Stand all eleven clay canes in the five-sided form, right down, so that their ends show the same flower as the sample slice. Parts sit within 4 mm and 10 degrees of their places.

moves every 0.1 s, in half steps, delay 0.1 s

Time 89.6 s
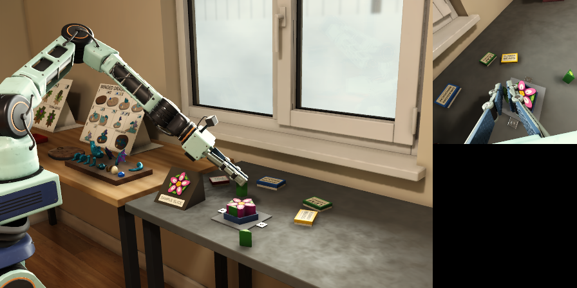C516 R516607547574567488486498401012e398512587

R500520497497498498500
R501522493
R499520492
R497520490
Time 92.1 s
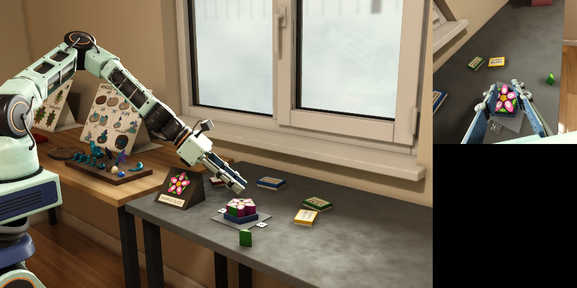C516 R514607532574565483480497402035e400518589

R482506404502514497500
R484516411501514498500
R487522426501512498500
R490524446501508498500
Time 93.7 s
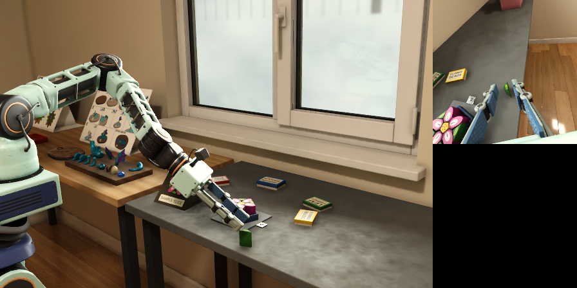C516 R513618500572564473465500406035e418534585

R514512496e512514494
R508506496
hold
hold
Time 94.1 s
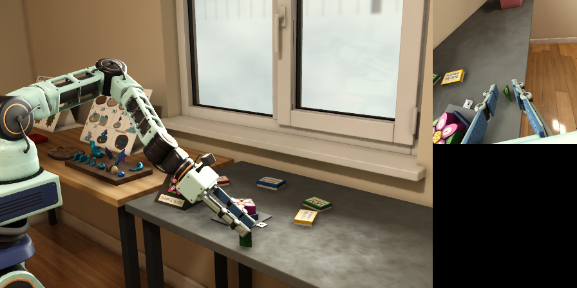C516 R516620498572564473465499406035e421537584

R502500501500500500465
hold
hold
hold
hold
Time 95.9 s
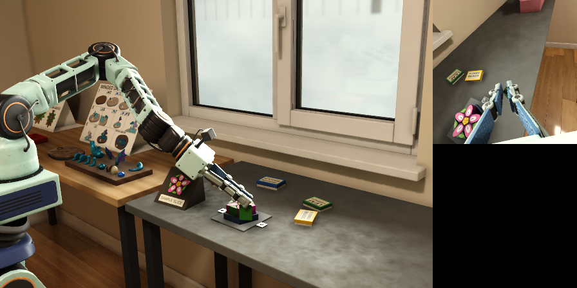C516 R517605506576564488485499401012e419525582

R506494543501464498500
R506500543501464498500
R505502542500464500500
R505504542500464500500e527510483
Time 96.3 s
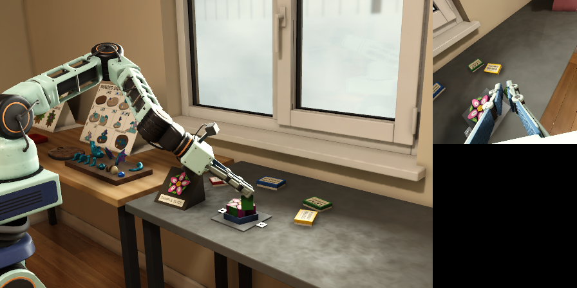C516 R518603516577564508512499401012e423526580

R505508542500466500500e525514484
R504510539500468500500e525516484
R503512531502474501500e524516486
R503512522502480501500
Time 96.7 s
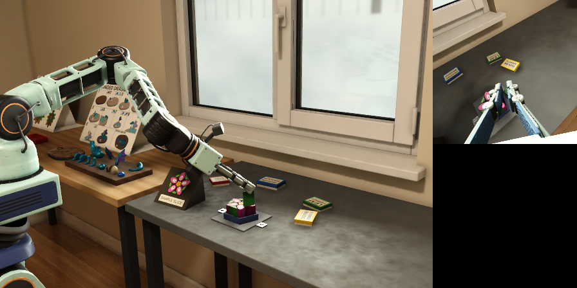C516 R519605525572564527537498407012e428528577

R503510515501488498500
R501508508501494498500
R499504504500496500500
hold
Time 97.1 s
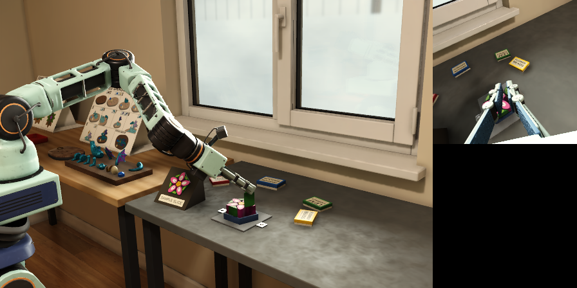C516 R520607528569564535546499411012e431531575

hold
R500506500497500500500
R500512500
R499518504497502500500
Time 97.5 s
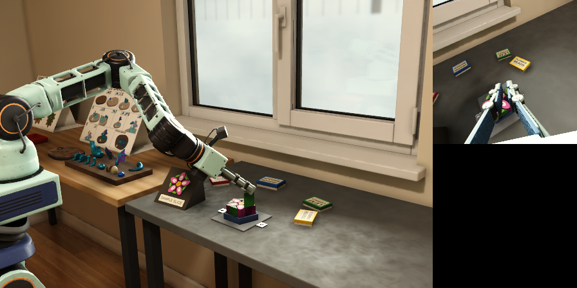C516 R520608529568564535547498412012e431531575

R496522505
R494522508e495518509
R495522509
R498520506
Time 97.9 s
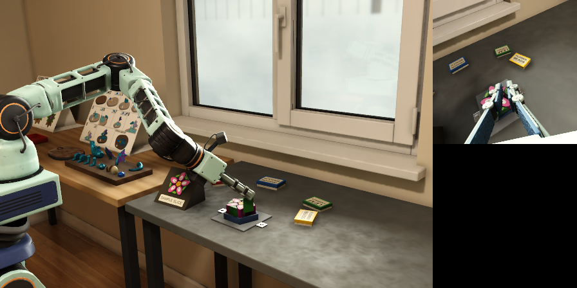C516 R519612530568565534547497412012e430534577

R499518502
R501514498
R502512497
R501508496
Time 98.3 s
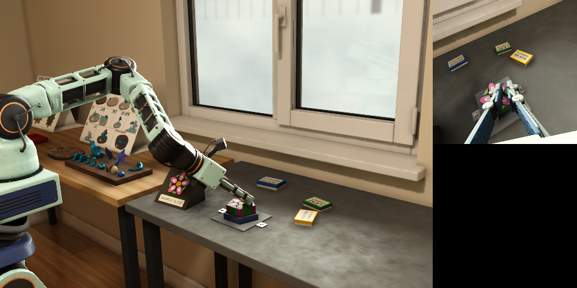C516 R519616531568565534547497412012e431536577

R501504496
hold
hold
R501500496500500500510
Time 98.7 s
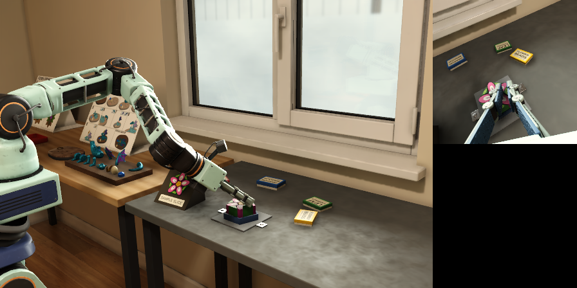C516 R519617531568565535547498412012e431536577

hold
hold
hold
R500498500
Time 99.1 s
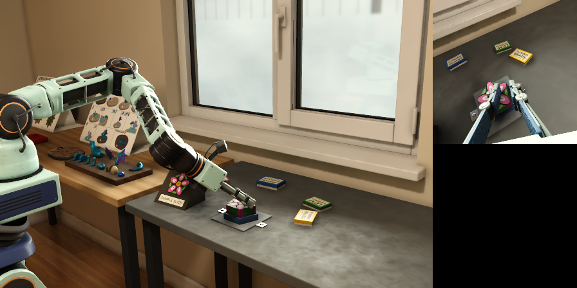C516 R519617530568565535547498412022e432536576

R500486500
R498468499500500500540e491486505
R492444497500500500540e485470506
R487426494500500500540e480450502
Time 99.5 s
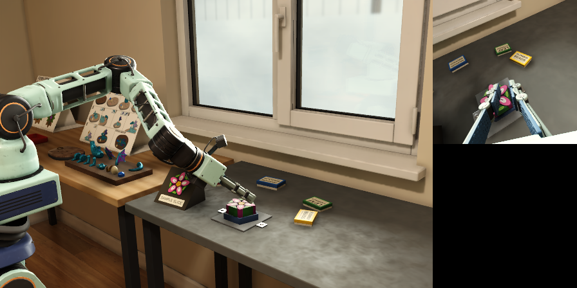C516 R519613530568565534547497412027e431535577

R476420488500500500540e478446503
R467430481500500500535e481452498
R464448481e487464497
R467466481e492476497
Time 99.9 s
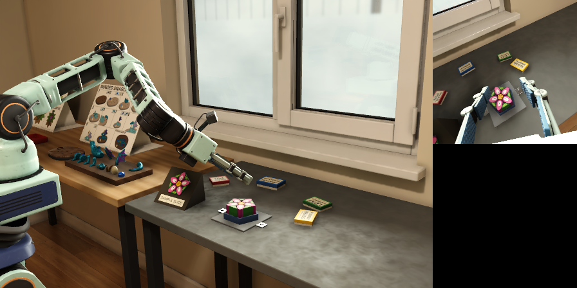C516 R513596527568564534547497412079e426524577

R477480487e496488499
R485490493e498496499
Re500496497
hold
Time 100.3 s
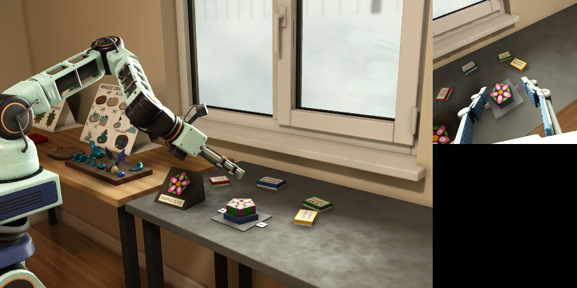C516 R508592524568565534547497412080e425521577

hold
hold
hold
hold
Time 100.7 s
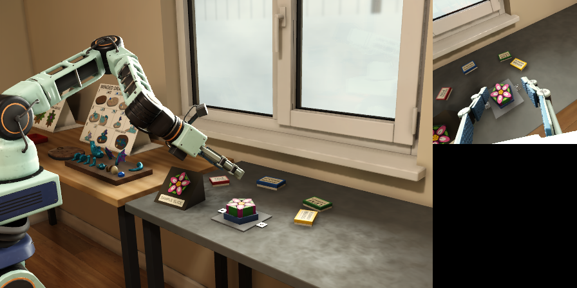C516 R508592524568565534547497412080e425520577

hold
hold
hold
hold
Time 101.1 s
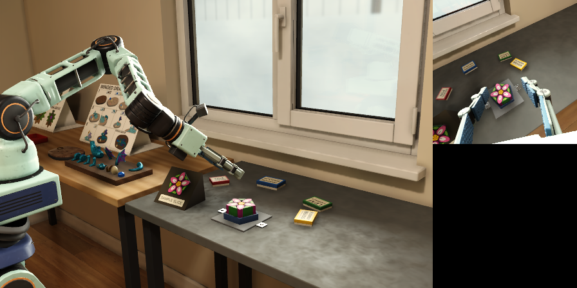C516 R508592524568565534547497412080e425520577

done
